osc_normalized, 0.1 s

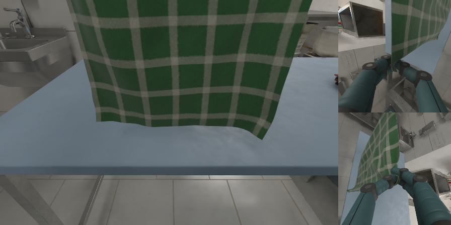R 429 -130 1306, 51 66 -55, 73 1 68, 0, tips 0 1 144, 12 0 146, -12 7 149. L 429 141 1307, 70 6 -71, -71 0 -70, 0, tips 0 7 146, 12 0 147, -12 -5 147. Base. Head 0 34. Camera 197 0 1065, 82 0 -57, 0 -100 0

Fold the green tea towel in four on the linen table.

[-0.037, 0.003, -0.032, 0.001, 0.010, -0.002, 1.00, 0.000, 0.000, 0.000, 0.000, 0.000, 0.000, 0.000, 0.000, 0.000, -0.043, 0.005, -0.034, -0.007, 0.020, -0.015, 1.00, 0.000, 0.000, 0.000, 0.000, 0.000, 0.000, 0.000, 0.000, 0.000, 0.000, 0.000, 0.000, 0.000, 0.000]
